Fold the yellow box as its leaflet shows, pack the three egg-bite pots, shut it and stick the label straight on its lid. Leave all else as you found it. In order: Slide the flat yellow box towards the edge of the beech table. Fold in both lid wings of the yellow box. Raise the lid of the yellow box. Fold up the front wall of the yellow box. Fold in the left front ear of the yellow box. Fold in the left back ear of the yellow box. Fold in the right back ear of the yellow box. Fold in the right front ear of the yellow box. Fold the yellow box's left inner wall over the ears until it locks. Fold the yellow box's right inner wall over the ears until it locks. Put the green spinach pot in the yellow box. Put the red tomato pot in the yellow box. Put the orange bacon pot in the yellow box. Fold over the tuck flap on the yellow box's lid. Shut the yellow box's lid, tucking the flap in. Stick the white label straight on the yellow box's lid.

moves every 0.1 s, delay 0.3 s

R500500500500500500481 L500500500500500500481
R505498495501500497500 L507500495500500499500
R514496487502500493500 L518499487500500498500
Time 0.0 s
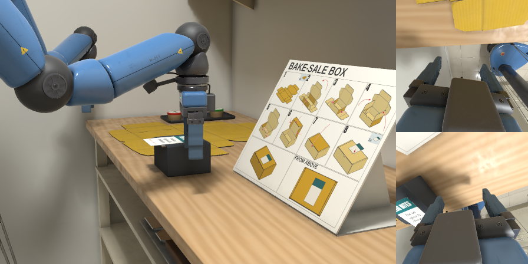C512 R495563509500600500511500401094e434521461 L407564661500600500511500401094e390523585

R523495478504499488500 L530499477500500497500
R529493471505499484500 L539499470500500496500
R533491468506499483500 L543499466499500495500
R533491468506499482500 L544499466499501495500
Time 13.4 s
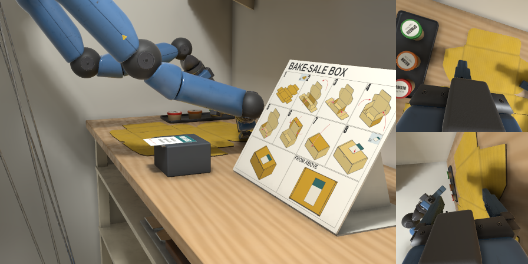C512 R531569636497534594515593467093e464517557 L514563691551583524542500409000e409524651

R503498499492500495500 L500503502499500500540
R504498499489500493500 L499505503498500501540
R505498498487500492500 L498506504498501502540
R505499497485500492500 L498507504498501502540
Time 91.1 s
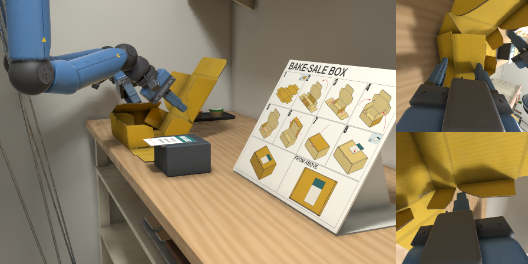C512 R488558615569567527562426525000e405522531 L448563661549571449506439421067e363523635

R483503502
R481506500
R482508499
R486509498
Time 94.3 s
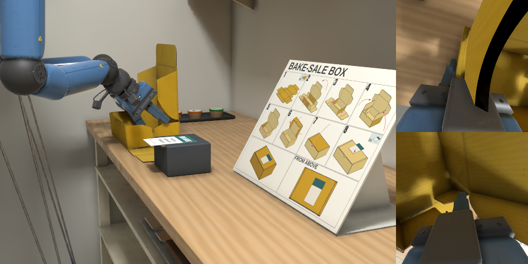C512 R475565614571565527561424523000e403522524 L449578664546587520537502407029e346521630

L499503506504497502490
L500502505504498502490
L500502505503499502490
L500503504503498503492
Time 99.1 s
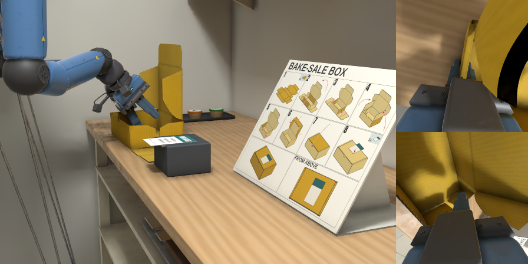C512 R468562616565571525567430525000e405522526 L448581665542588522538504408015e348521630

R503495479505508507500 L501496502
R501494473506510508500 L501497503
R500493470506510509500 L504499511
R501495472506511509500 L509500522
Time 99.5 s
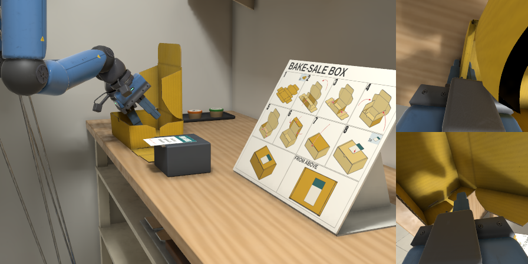C512 R469561612563574524572433519000e404522524 L449580665543587522538504408015e347521630

R506501481506513509500 L514501533
R510508491505515509500 L517501540
R512511494505516509500 L515501536
R511511494506516509500 L510501525
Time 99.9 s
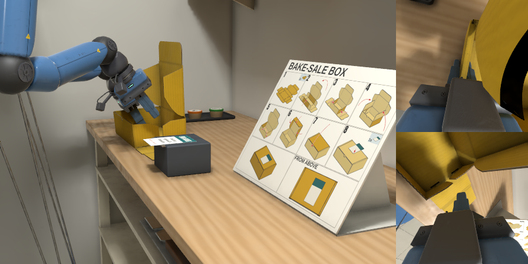C512 R469559600556580522582442500000e399520518 L451580671544587523539504408015e350522630

R510510493506516509500 L505502513502499500500
R509510492505515509500 L501505503
R509510492505515509500
R510510492506516509500
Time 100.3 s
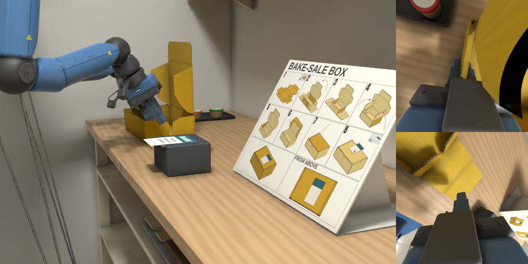C512 R474563597549586516586455475000e398521522 L457580685544587522539504408015e361523633

R511511493506516509500
R510511493505515509500
R509510493505515509500
R509511492506516509500
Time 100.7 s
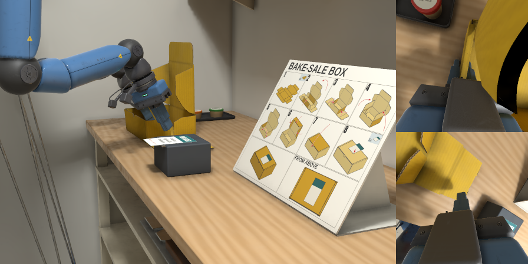C512 R478567593541590514582470451000e400522527 L457581685543588522539505408015e362523634

R509511492506516508500
R509510492505516508500
R509511492505515509500
R509511493506515509500
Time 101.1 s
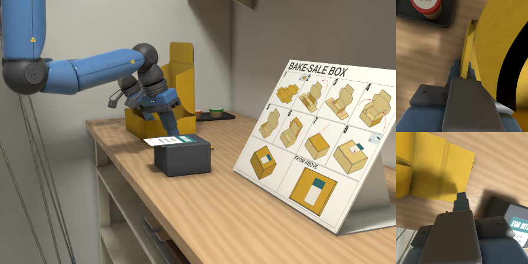C512 R482572590531594513571486431000e402522531 L457581685543588522539505408015e362523634

R508511492506516509500
R507510492506515509500
R506509494504512507500
R505506496503509505500
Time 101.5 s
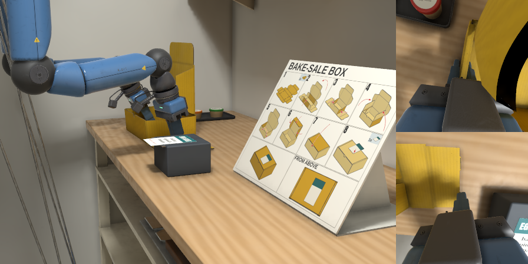C512 R486577587522596515554502416000e405523535 L457581685543588522539505408015e362523634

R503503498
hold
hold
R500500501500500500500
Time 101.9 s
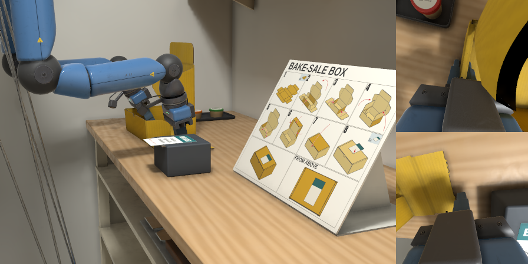C512 R488580584515597519538512408000e408523537 L457581685543588522539505408015e362523634

L499504500501500498490
R503500502500499500500 L500503501498500497500
R506499504500498500500 L500503501495500495500
R508499505500497500500 L500502502493500494500
R507499506500497501500 L500502503492500495500
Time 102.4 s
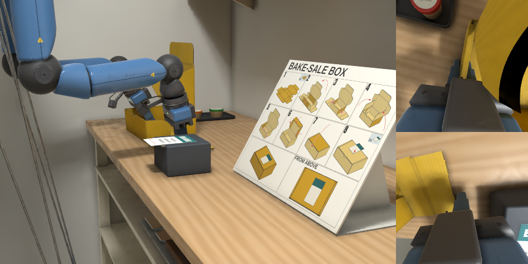C512 R489581584515597519538512408000e408523537 L457581685543588522539503408014e362523634

R502500509504498502500 L500502502495500496500
R497502513508498503500
R494502514510497504500
R494501513510497504500 L500502500502501498500
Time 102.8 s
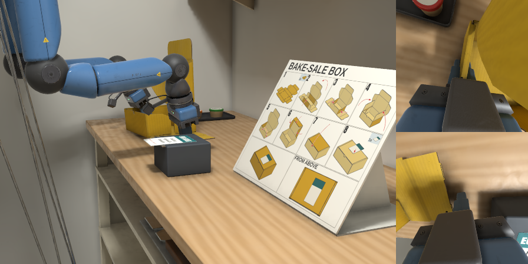C512 R491580586513597520542513410000e412523539 L457581686547587512540491409013e363523635

R496498509507499503500 L500504499506500501500
R498494507504499501500 L501506497509500503500
R499492505503499500500 L501506496506500501500
R499491504503500500500
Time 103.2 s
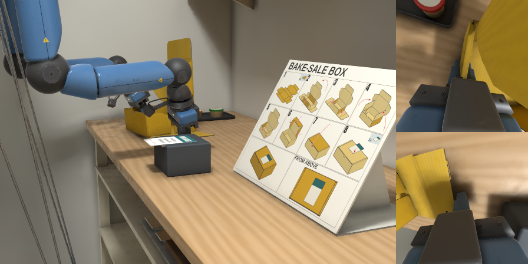C512 R489581591507594534544528414000e412522539 L457580686547587514540493409013e363523635

R499489506504500501500
R499485508505499501510
R500484510505499500508
R501484510505499500519
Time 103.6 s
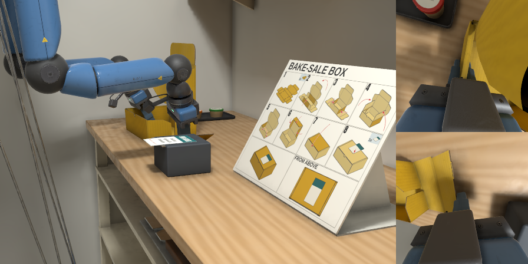C512 R489577593506592539544532416000e412522538 L457581686543588520540501408013e363523635

R502484511506498501500
R503484511507498502526 L501505497
R502483513509498503500
R501484517510497504540
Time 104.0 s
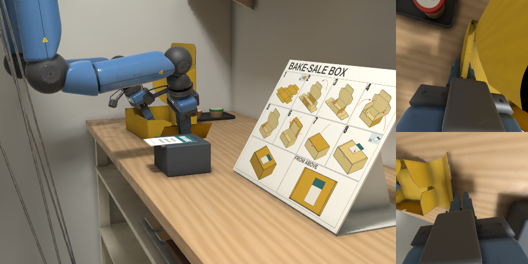C512 R489570597505589546545539420009e412522539 L457581686543588520541501409013e363523635

R499487521511497505540
R497490526511497505540
R494495530511497505540
R490499532510497504540
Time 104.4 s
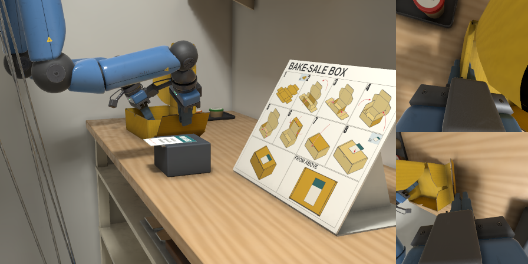C512 R489563603499582557546551428006e415522540 L457581686543588520541501409013e363523635

R488501534509497502535
R486501536508498500500
R485502537506499497500
R484505535502500495519
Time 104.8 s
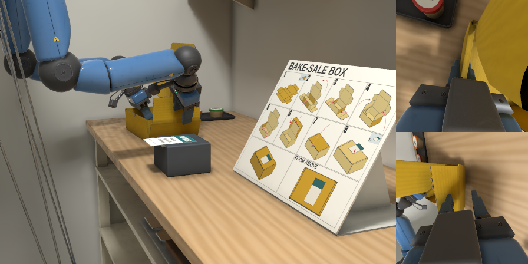C512 R486561616491572569546565439045e419522542 L457581686543588520540501408013e363523635

R485508529496502493500
R491510519491504490497
R497511509488506489500
R500511504487507489493
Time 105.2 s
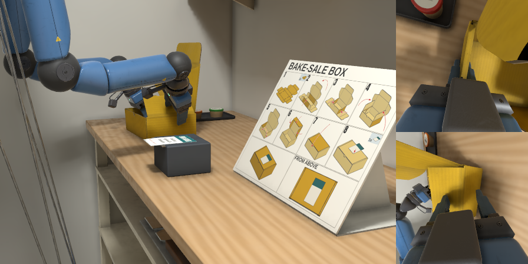C512 R480562631494568573549566443066e418522543 L457581686544588518539500408013e363523635

R502511502487507488500
R502511500488507488492
R503511499489508488500
R503512499489508488490
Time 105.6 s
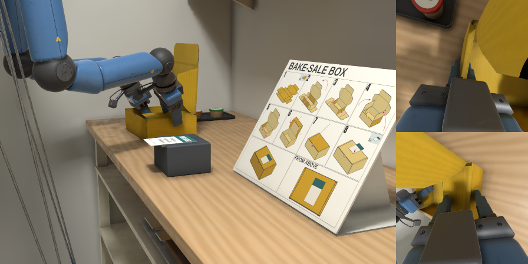C512 R478567635512579560553546429058e415522543 L457581686544588520540501408013e363523635

R504514498487508490500
R503517498487508493490
R503519497486509493500
R501519498486508494495
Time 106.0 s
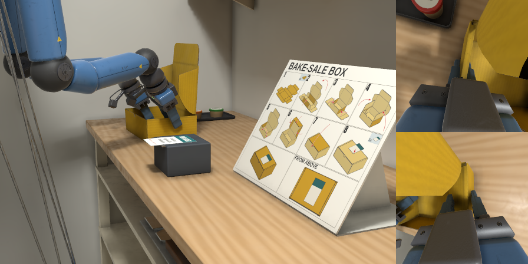C512 R479571634534584543550523416041e414522544 L457581686544588520540501408013e363523635

R501512497491505497500
R501506497496503499490
R501505496497502500500
R502505495496502499490
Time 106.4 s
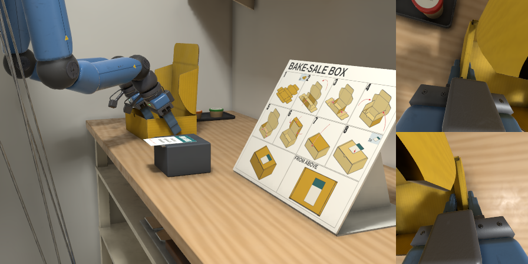C512 R480577633546586521540501408030e415521550 L457581686544588520540501408013e363523635

R502505494494502499490
R503506493494502499490
R504506493494503499490
R504506492493503498490
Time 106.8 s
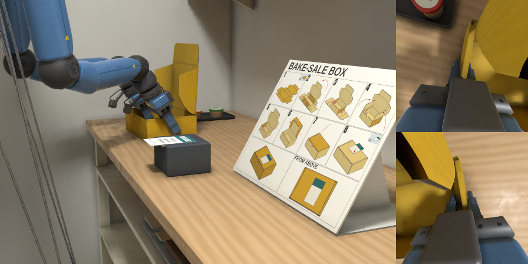C512 R480577632547586520539500408026e416521550 L457581686544588520540501408013e363523635

R504506493494502498490
R503507494494502499490
R502507495495502500491
R502507496495501500492
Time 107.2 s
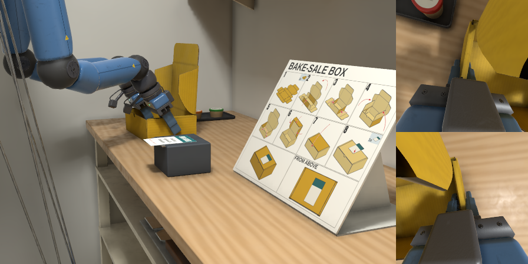C512 R481577631548586518538498407019e416521550 L457581686544588520540501408013e363523635

R502506497496501500493
R501506498497502500493
R501506498497502500493
hold
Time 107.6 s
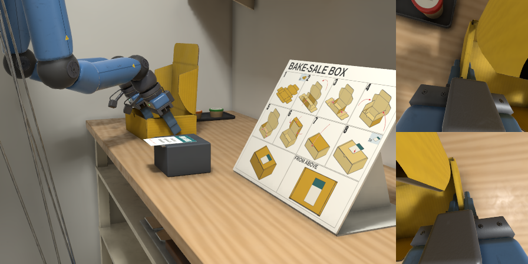C512 R481577630548586516538496408014e416521550 L457581686544588520540501408013e363523635

R502506498497502500507 L500505499501499498507
R502506499
R502507501
R502512501497501500500
R502517501499501500507
R502520501
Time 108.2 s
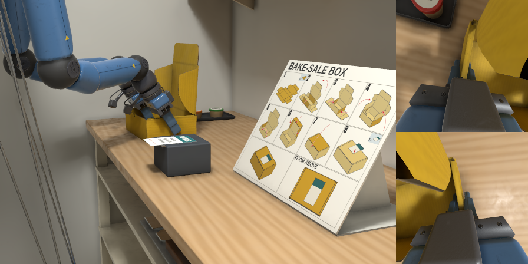C512 R481577630548586515538495407014e416521550 L457581686544588520540501408013e363523635

R502520501498501500507 L501506498
R502519501 L500511500502498498500
R502519501 L500517501503498499500
R503519501 L500518501
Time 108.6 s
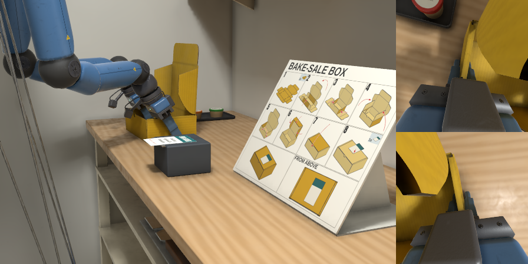C512 R481581630547587515538495408016e416521551 L457581686544588520540501408013e363523635

R503519501
hold
hold
R503518501499501496519 L500518500502497499520
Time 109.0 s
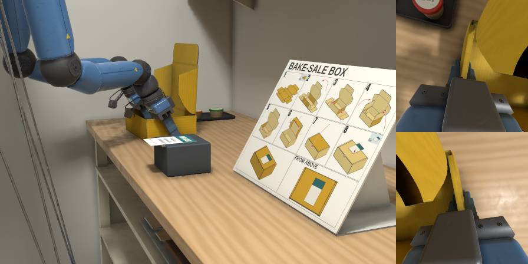C512 R481581630546588515538496408015e417520553 L457581686544587521540502408014e364522635

hold
hold
hold
hold
hold
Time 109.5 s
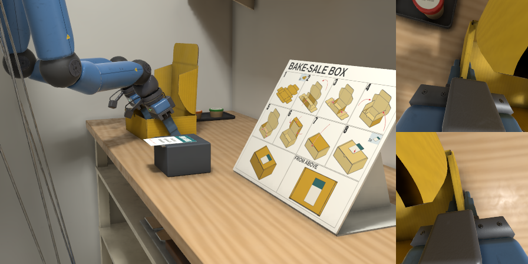C512 R481581630545588515538496408015e417521553 L457581686544587521540502408014e364523635

hold
hold
R503515502500501497500 L501514500501498497500
R503508502502500498500 L501507500500499497500
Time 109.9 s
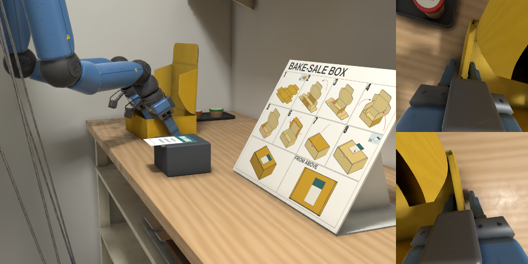C512 R481581630546588515538496408034e417521553 L457581686543588521540503409034e364523635

R504501501503500498500 L500501500500499497500
R504494500503499497500 L500494501500500496500
R503491500503499498500 L501491500
L500493499
hold
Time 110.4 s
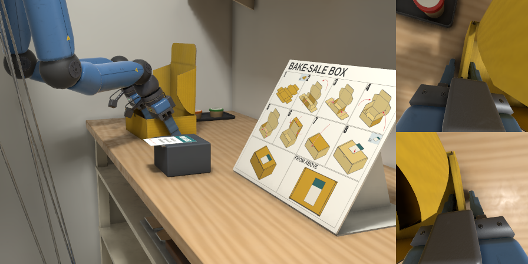C512 R481581631544588517539498408034e416521551 L457581686543588520541501409034e363523635

R500500499
hold
hold
hold
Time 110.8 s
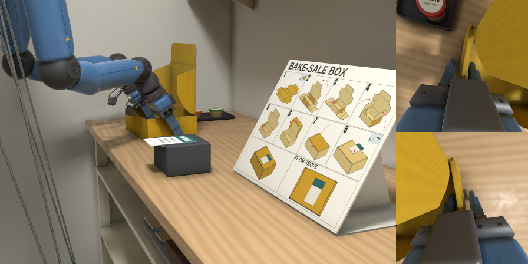C512 R482578631545587520540500408034e416522550 L457578686545587520540500409034e362523634

R499501499 L500502500
hold
hold
hold
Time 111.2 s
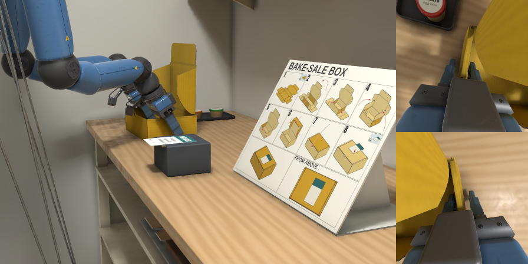C512 R482578631546587520540500408034e416521550 L457578686546587520540500409034e362523634

hold
R491483497 L497492499
R483465494 L492483496
R479458492501499500500 L486476494
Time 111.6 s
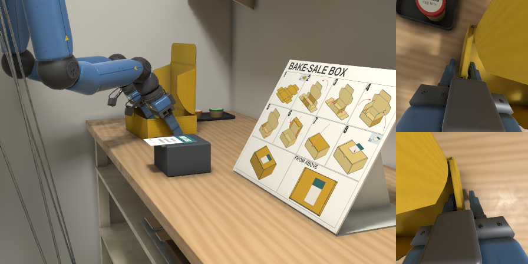C512 R482578630546587520540500408034e415521549 L457579686546587520540500409034e362523634

R480459490 L484471493
R489460482 L484468493
R500461474 L486469496
R505462470 L492473510
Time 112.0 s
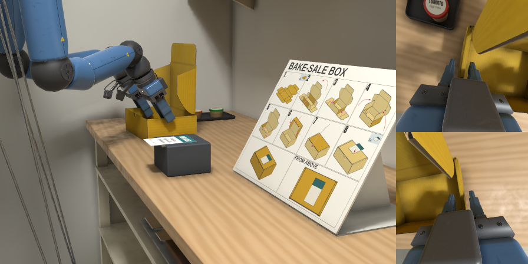C512 R475564628546587521541501409034e413522545 L453570685546587520540500409034e359522632

R505462469 L499477526
R505462469 L503478534
R505463471 L503478535
R503470476 L502478534
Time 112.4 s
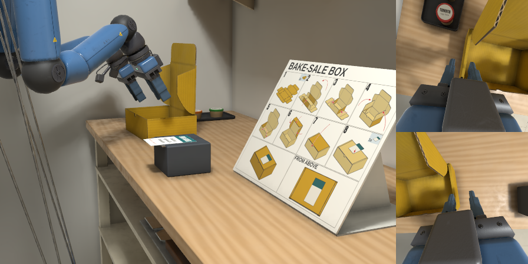C512 R474547616545587521541501409034e410523539 L448557686546587520540500409034e356522630

R502478482 L501478532
R501488490 L501482526
R501496497 L501488518
L501494510
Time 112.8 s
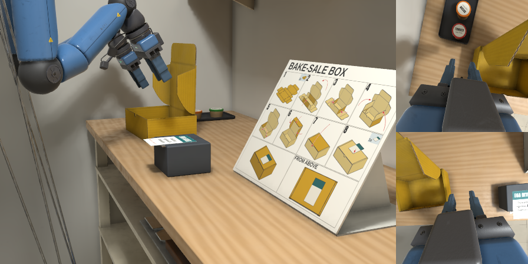C512 R475532605545587521541501409034e408523537 L450547701546587520540500408034e366522637

hold
hold
L499500499
hold
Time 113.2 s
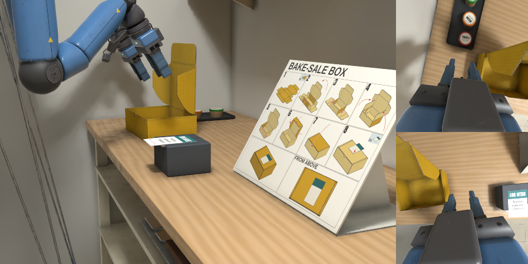C512 R475530604545587521541501409034e409523537 L450543708546587520540500409034e371522643

hold
L500499499
R500499500
hold
hold
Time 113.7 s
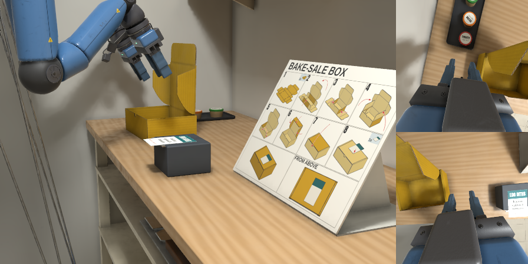C512 R475530604545587521541500409034e409523537 L450543708546587520540500409034e371522643

hold
R499502500 L500502500
R499507500e500508499 L500507500e500508500
R500515499e500516500 L499515500e500516500
R500522500e500521499 L500522500e499521500
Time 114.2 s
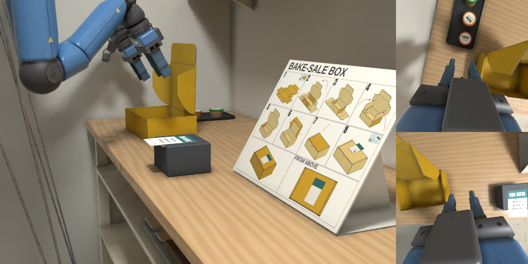C512 R475530604545587521541500409034e409523537 L450543708546587520540500409034e371522643

R500526500e498521497 L500526500e499521499
R500525500e498521498 L500525500e499521499
R500521500e500520500 L500520500e500520500
R500519500e500520500 L500519500e500520500
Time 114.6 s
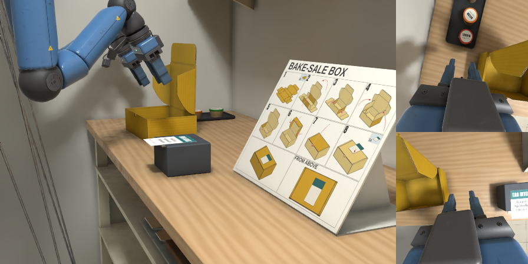C512 R475536604545587521541500409034e408528537 L450549708546587520540500409034e371527643

R500519500e500520500 L500519500e500520500
R500519500e500520501 L500519500e500520500
R500518500e501520501 L500518500e500520500
R500515500e502520503 L500515500e501520501
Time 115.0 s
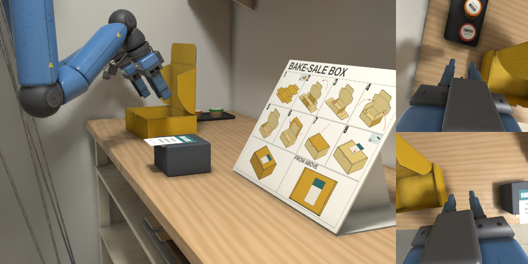C512 R475547603545587521541500409034e408537536 L450559708546587520540500409034e371537643

R500508500e502515503 L500508500e502514502
hold
hold
hold
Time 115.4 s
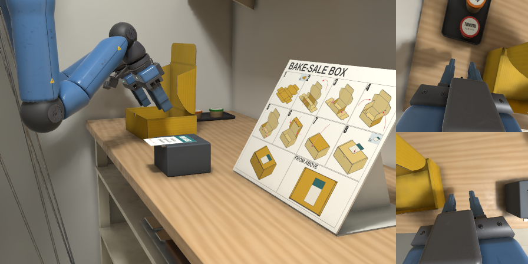C512 R475555604545587521541500409034e409548537 L450568708546587520540500409034e371547643

hold
R500498501496494497540 L512499505500500499540
R501496502492488494540 L526497511501500498540
R502495503491486493540 L538496516501500498540
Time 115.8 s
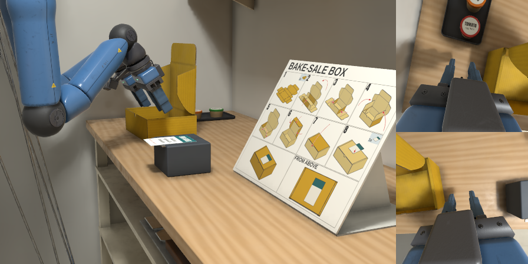C512 R475555604546587521541500409034e409548537 L450568708546587520540500409034e371547643

R502495503491486493540 L545496519501500498540
R502494503491486493532 L548495521502500497534
R501494503491486494500 L548495521502500496500
R501494502491486493500 L548494520502500496500
